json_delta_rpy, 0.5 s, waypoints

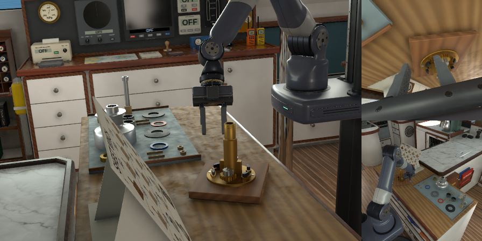R 491 327 962, 12 49 -86, -97 23 -1, 43. Base. Camera 783 1475 1368, -17 -94 -30, -98 19 -6

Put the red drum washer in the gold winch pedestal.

{"arm": {"position": {"x": 40.8, "y": -157.7, "z": 4.4}, "rotation": {"roll": 0.8, "pitch": 0.2, "yaw": 5.5}, "grip": 0.51}}
